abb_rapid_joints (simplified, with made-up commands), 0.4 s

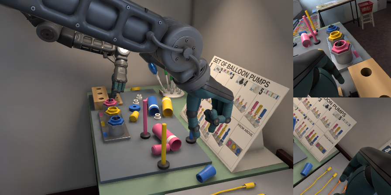R joints 51 80 -76 90 91 -29 -11, 524 -490 1013, -1 1 -100, 96 27 0, 14, tips 15 26 124, 15 68 125, 7 43 74, -10 40 66. L joints 22 23 -23 57 69 -87 -86, 434 242 823, -30 -2 -95, -1 100 -2, 17, tips 15 -24 125, 15 -69 126, 6 -44 74, -10 -40 66. Torso joints 531. Base. Camera 282 -913 1285, 25 89 -38, 96 -27 -1
T_ROB_R: MoveAbsJ [51.3,80.2,-76.3,90.0,91.2,-29.1,-10.7], v10, fine, tool0;
T_ROB_R: g_MoveTo 14.4;
T_ROB_R: Set_thumb [15.3,25.9,124.0];
T_ROB_R: Set_index [15.5,67.6,124.9];
T_ROB_R: Set_middle [6.5,43.0,74.0];
T_ROB_R: Set_ring [-9.9,40.2,66.0];
T_ROB_L: MoveAbsJ [21.8,22.9,-22.8,56.8,69.4,-87.1,-86.0], v10, fine, tool0;
T_ROB_L: g_MoveTo 17.3;
T_ROB_L: Set_thumb [14.6,-24.2,124.8];
T_ROB_L: Set_index [15.0,-69.3,125.7];
T_ROB_L: Set_middle [6.4,-43.7,74.3];
T_ROB_L: Set_ring [-10.1,-40.2,65.9];
Set_torso [531.4];
Set_base [0.0,0.0,0.0];

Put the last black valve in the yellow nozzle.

T_ROB_R: MoveAbsJ [51.3,80.3,-76.4,90.1,90.7,-29.2,-10.0], v10, fine, tool0;
T_ROB_R: g_MoveTo 14.5;
T_ROB_R: Set_thumb [15.4,25.8,124.1];
T_ROB_R: Set_index [15.4,67.7,124.9];
T_ROB_R: Set_ring [-9.9,40.2,65.8];
T_ROB_L: MoveAbsJ [21.3,22.8,-22.8,56.2,69.3,-86.5,-86.8], v20, fine, tool0;
T_ROB_L: g_MoveTo 17.5;
T_ROB_L: Set_thumb [14.7,-23.9,124.8];
T_ROB_L: Set_index [14.4,-69.2,125.7];
T_ROB_L: Set_middle [6.3,-43.2,74.0];
T_ROB_L: Set_ring [-10.1,-40.6,65.8];
Set_base [0.2,0.0,0.0];
